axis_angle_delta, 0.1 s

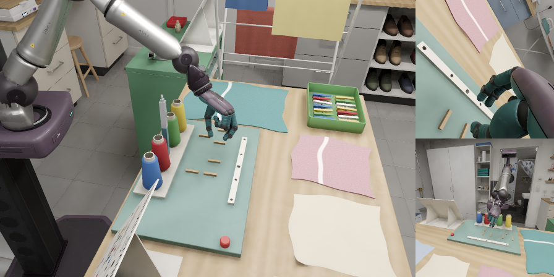R 650 -44 1007, -8 -32 -94, 98 -19 -2, 30, tips 15 24 125, 24 69 125, 6 69 126, -10 40 66, -21 39 60. Base. Camera 621 -857 1637, 0 78 -62, 100 1 1

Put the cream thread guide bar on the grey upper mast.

position: 4.4 -2.5 -2.9; rotation: 0.97 -0.23 0.00 12.9; gripper: 2.9; thumb: 0.0 0.1 0.0; index: 0.0 -0.1 0.0; middle: 0.0 0.0 0.0; little: 0.0 0.0 0.0
base: 0.0 0.0 0.0
